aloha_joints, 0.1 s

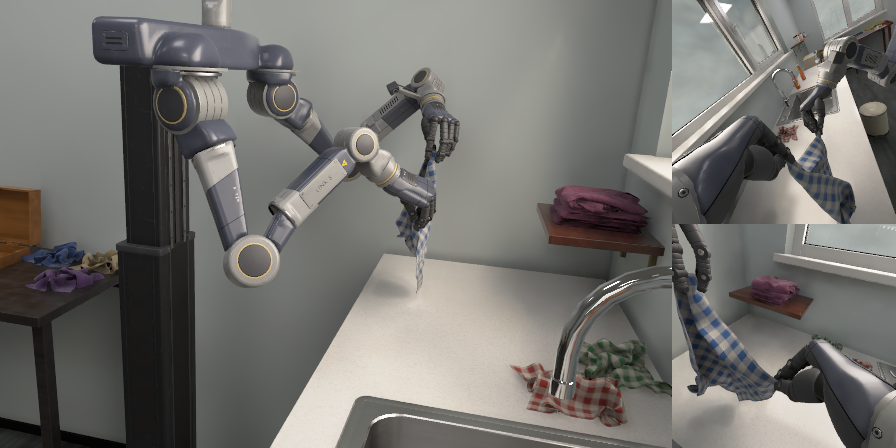R joints 12 31 -47 110 19 -78 48, 471 55 1140, 2 50 -87, 99 13 10, 0, tips 17 44 125, 23 51 126, 8 50 126, -13 47 121, -28 49 110. L joints 51 58 -35 89 94 -100 -33, 475 219 1254, 0 -35 -94, -45 84 -31, 0, tips 7 -51 120, 21 -45 124, 0 -56 129, -13 -47 122, -27 -49 109. Torso joints 747. Base. Camera 596 -1188 1442, -23 94 -25, 97 25 5
[0.893, 1.015, -0.617, 1.554, 1.647, -1.744, -0.577, 0.00, 0.007, -0.051, 0.120, 0.021, -0.045, 0.124, 0.000, -0.056, 0.129, -0.013, -0.047, 0.122, -0.027, -0.049, 0.109, 0.204, 0.534, -0.818, 1.919, 0.335, -1.368, 0.845, 0.00, 0.017, 0.044, 0.125, 0.023, 0.051, 0.126, 0.008, 0.050, 0.126, -0.013, 0.047, 0.121, -0.028, 0.049, 0.110, 0.747, 0.000, 0.000, 0.000]

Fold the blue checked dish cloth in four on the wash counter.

[0.914, 0.976, -0.624, 1.583, 1.622, -1.734, -0.573, 0.00, 0.020, -0.081, 0.102, 0.018, -0.026, 0.114, 0.005, -0.036, 0.119, -0.013, -0.048, 0.122, -0.027, -0.049, 0.109, 0.181, 0.582, -0.844, 1.977, 0.235, -1.472, 0.868, 0.00, 0.020, 0.084, 0.101, 0.018, 0.026, 0.113, 0.005, 0.038, 0.119, -0.013, 0.047, 0.121, -0.028, 0.049, 0.110, 0.747, 0.000, 0.000, 0.000]
